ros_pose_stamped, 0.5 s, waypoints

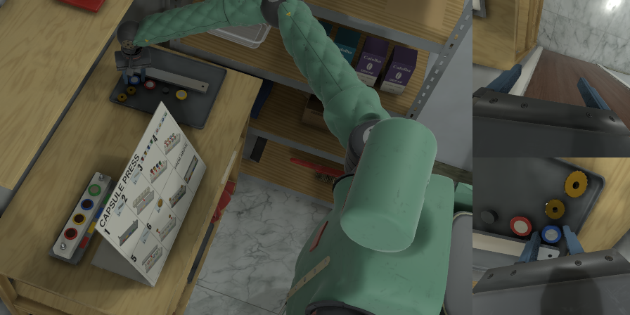R 827 -661 25, 0 0 -100, 88 48 0, 45. L 887 231 209, 0 0 -100, 0 100 0, 110. Base. Camera 287 568 1635, 7 -54 -84, -96 -27 10
right_pose: {position: {x: 0.8274, y: -0.6612, z: 0.0248}, orientation: {x: -0.512, y: -0.859, z: 0.000, w: 0.001}}
right_gripper: {position: 0.0454}
left_pose: {position: {x: 0.8871, y: 0.2310, z: 0.2089}, orientation: {x: 0.000, y: -1.000, z: -0.001, w: 0.001}}
left_gripper: {position: 0.1100}
base: {forward: 0.0000, left: 0.0000, turn_left: 0.000}

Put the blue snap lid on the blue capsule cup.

right_pose: {position: {x: 0.8281, y: -0.6618, z: 0.0247}, orientation: {x: -0.512, y: -0.859, z: 0.000, w: 0.002}}
right_gripper: {position: 0.0382}
left_pose: {position: {x: 0.8876, y: 0.2310, z: 0.2084}, orientation: {x: 0.000, y: -1.000, z: -0.001, w: 0.001}}
